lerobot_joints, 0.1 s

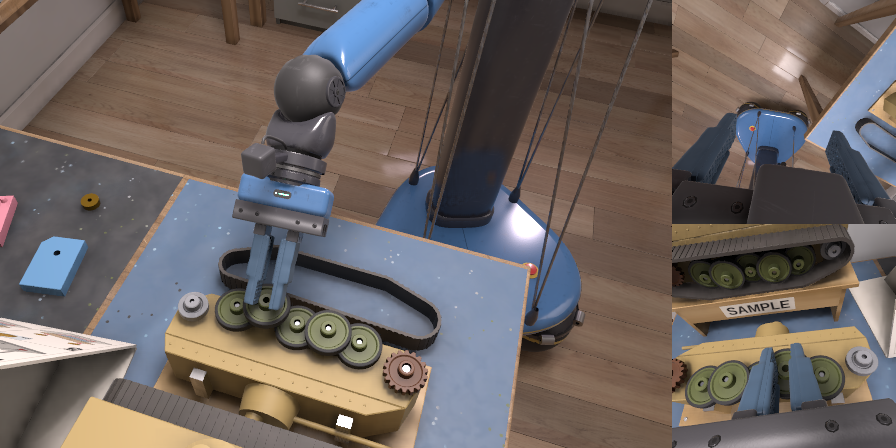R joints 36 0 92 23 -42 151, 542 -474 139, 77 -23 -59, -28 -96 0, 16. L joints -21 48 67 0 -115 21, 638 0 324, 0 0 -100, 0 -100 0, 94. Torso joints 817. Base. Camera 868 -438 684, -61 7 -79, 6 100 4
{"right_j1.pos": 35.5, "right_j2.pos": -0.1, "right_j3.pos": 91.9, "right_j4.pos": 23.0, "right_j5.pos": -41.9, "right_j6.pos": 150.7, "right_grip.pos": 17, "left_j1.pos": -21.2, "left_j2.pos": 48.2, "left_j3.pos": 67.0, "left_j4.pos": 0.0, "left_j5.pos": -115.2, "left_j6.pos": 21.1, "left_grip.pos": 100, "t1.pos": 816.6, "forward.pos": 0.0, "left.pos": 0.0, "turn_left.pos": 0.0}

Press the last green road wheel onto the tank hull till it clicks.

{"right_j1.pos": 35.6, "right_j2.pos": 0.1, "right_j3.pos": 90.5, "right_j4.pos": 23.7, "right_j5.pos": -40.6, "right_j6.pos": 149.8, "right_grip.pos": 0, "left_j1.pos": -21.2, "left_j2.pos": 48.2, "left_j3.pos": 67.1, "left_j4.pos": 0.0, "left_j5.pos": -115.2, "left_j6.pos": 21.1, "left_grip.pos": 100, "t1.pos": 816.6, "forward.pos": 0.0, "left.pos": 0.0, "turn_left.pos": 0.0}
